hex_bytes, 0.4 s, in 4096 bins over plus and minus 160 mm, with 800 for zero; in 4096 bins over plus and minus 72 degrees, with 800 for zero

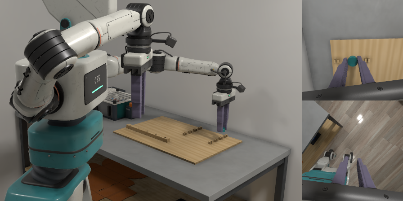R -30 332 1054, 0 100 0, -22 0 -98, 26. L 320 596 1672, 1 100 0, -61 1 -79, 29. Base. Camera 1521, 0 27 96, 100 -2 0

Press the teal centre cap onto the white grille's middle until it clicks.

800800800800800800CC331F7BA6A18057FE6C4FE2800800800
